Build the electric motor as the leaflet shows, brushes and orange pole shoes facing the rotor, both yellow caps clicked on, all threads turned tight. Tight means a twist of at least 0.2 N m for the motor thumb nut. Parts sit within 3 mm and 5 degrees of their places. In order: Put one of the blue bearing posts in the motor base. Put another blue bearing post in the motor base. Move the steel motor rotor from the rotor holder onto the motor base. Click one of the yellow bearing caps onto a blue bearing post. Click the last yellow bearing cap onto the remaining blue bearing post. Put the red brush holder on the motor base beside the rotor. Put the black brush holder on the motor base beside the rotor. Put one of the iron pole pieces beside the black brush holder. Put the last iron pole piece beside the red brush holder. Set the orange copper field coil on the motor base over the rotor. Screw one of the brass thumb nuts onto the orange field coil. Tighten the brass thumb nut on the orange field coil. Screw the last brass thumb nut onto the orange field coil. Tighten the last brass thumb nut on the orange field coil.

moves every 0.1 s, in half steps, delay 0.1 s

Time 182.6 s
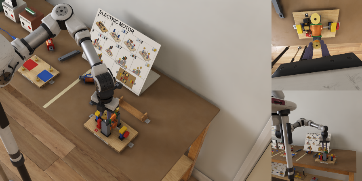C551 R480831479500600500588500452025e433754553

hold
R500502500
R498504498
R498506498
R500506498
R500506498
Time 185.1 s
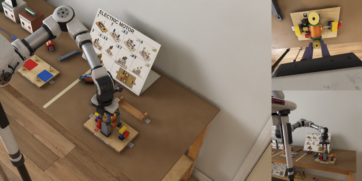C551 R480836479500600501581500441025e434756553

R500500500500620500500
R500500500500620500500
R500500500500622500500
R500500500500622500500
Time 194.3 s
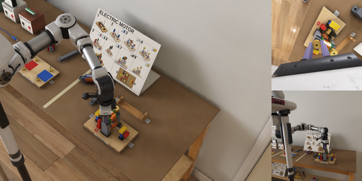C551 R480836479500600500503500600025e434769556

R498500498502614500500
R498500500500596500510
R498500500500568500509e500510502
R498500500502542500500
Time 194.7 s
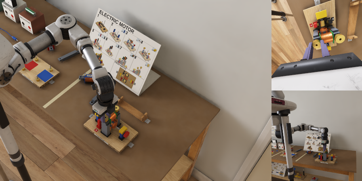C551 R480836479500600499570501571025e435770556

R498500500502520500500
hold
hold
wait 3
R500500500500450500500
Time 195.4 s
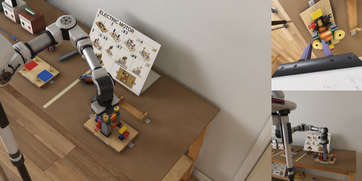C551 R480836479500600500579500562034e435771556

R500500500498400500500
R500500500498374500500
R500500500500374500500
R500500500500372500500
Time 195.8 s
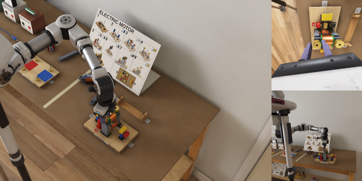C551 R480836479500600500535501594034e434770556

R502500500500372500500
R500500500498372500500
R500500500500372500500
R500500500500372500500e498498502
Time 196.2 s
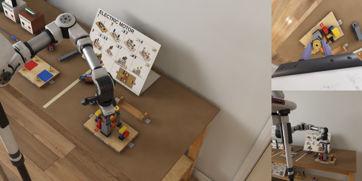C551 R480836479500600500449500586034e435768556

R500500500500372500500
R500500500498372500500
R500500500500372498500
R500500500500372500500
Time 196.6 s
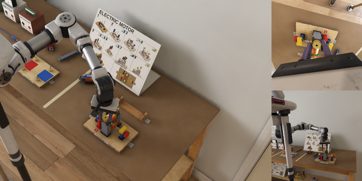C551 R480836479500600500401500513034e434767556

R500500500500372500500
R500500500498372500500
R500500500500372498500
R500500500500372500500
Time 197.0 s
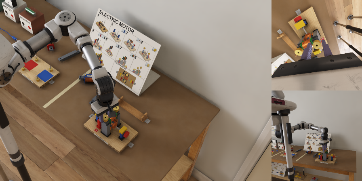C551 R480836479500600500428500430034e434764555

R500500500500372500500
R500500500498372500500
R500500500500374498500
R500498500500374500500
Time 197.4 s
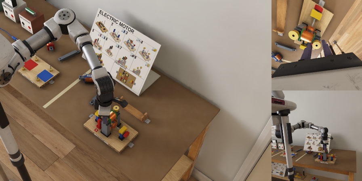C551 R480836479500600500510500401034e434761555

R500500498500372500500
R500500500498372500500e500490496
R500500500500374500500
R500500500500386500500
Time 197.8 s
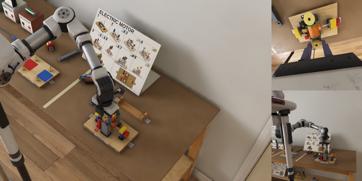C551 R480836479500600501577501437034e434757553

R500500500500404500465
R500500500500432500500
R500500500500458500500
R500500500500480500500
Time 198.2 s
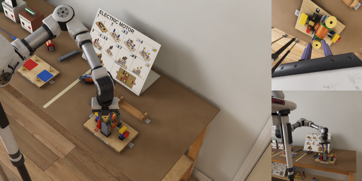C551 R480836479500600500599500510034e434754552

hold
hold
hold
hold
R500500500500550500500
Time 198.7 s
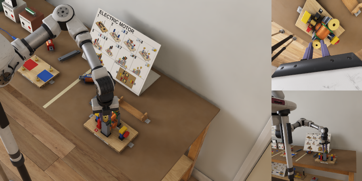C551 R480836479500600500598500519025e434754552

R500500500500600500500
R500500500500626500500
R500500500500628500500
R500500500500628500500
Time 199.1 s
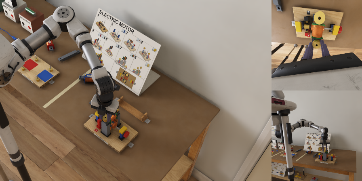C551 R480836479500600500589500455025e434756553

R500500500500628500500
R502500500500628500500
R502500500500628500500
R502500500502628500500
